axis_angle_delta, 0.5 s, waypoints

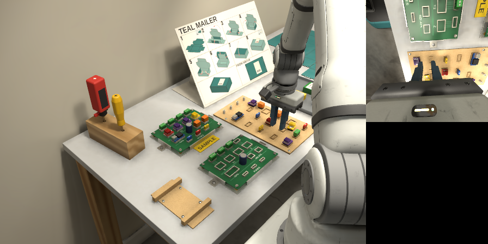R 391 -380 68, 1 0 -100, 100 3 1, 21. Base. Camera -37 409 715, 59 -55 -59, -70 -71 -4

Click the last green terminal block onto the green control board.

position: -3.5 -6.0 -2.3; rotation: -0.21 0.17 0.96 0.9
